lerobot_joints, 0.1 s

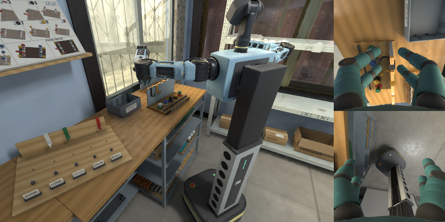R joints 122 84 -110 132 -80 96 1, 347 -301 271, 0 0 -100, -68 -73 0, 112, tips 19 -66 131, 19 66 131, -19 66 131, -19 -66 131. L joints 87 61 -81 85 -92 96 46, 520 371 239, 1 0 -100, 92 40 1, 29, tips 19 22 131, 19 -23 131, -19 -23 131, -19 23 131. Torso joints 824. Base. Camera -560 726 676, 77 -38 -52, -44 -90 0
{"right_j1.pos": 121.6, "right_j2.pos": 84.3, "right_j3.pos": -109.9, "right_j4.pos": 132.0, "right_j5.pos": -79.9, "right_j6.pos": 96.3, "right_j7.pos": 1.0, "right_grip.pos": 100, "right_thumb_x.pos": 18.6, "right_thumb_y.pos": -65.9, "right_thumb_z.pos": 131.1, "right_index_x.pos": 18.6, "right_index_y.pos": 65.8, "right_index_z.pos": 131.2, "right_middle_x.pos": -18.6, "right_middle_y.pos": 65.7, "right_middle_z.pos": 131.2, "right_ring_x.pos": -18.6, "right_ring_y.pos": -65.8, "right_ring_z.pos": 131.2, "left_j1.pos": 86.9, "left_j2.pos": 61.3, "left_j3.pos": -80.8, "left_j4.pos": 84.6, "left_j5.pos": -92.4, "left_j6.pos": 95.8, "left_j7.pos": 46.4, "left_grip.pos": 26, "left_thumb_x.pos": 18.9, "left_thumb_y.pos": 22.3, "left_thumb_z.pos": 131.1, "left_index_x.pos": 18.6, "left_index_y.pos": -22.7, "left_index_z.pos": 131.3, "left_middle_x.pos": -18.6, "left_middle_y.pos": -22.8, "left_middle_z.pos": 131.0, "left_ring_x.pos": -18.6, "left_ring_y.pos": 22.9, "left_ring_z.pos": 131.0, "t1.pos": 824.3, "forward.pos": 0.0, "left.pos": 0.0, "turn_left.pos": 0.0}

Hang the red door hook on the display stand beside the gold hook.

{"right_j1.pos": 121.6, "right_j2.pos": 84.2, "right_j3.pos": -109.9, "right_j4.pos": 132.0, "right_j5.pos": -79.9, "right_j6.pos": 96.4, "right_j7.pos": 1.1, "right_grip.pos": 100, "right_thumb_x.pos": 18.6, "right_thumb_y.pos": -65.8, "right_thumb_z.pos": 131.2, "right_index_x.pos": 18.6, "right_index_y.pos": 65.7, "right_index_z.pos": 131.2, "right_middle_x.pos": -18.6, "right_middle_y.pos": 65.7, "right_middle_z.pos": 131.2, "right_ring_x.pos": -18.6, "right_ring_y.pos": -65.7, "right_ring_z.pos": 131.2, "left_j1.pos": 84.1, "left_j2.pos": 72.3, "left_j3.pos": -80.6, "left_j4.pos": 87.6, "left_j5.pos": -92.0, "left_j6.pos": 93.7, "left_j7.pos": 35.4, "left_grip.pos": 26, "left_thumb_x.pos": 18.1, "left_thumb_y.pos": 21.5, "left_thumb_z.pos": 131.1, "left_index_x.pos": 18.6, "left_index_y.pos": -22.8, "left_index_z.pos": 131.2, "left_middle_x.pos": -18.6, "left_middle_y.pos": -23.5, "left_middle_z.pos": 131.0, "left_ring_x.pos": -18.6, "left_ring_y.pos": 22.8, "left_ring_z.pos": 131.0, "t1.pos": 824.3, "forward.pos": 0.0, "left.pos": -0.3, "turn_left.pos": 0.0}
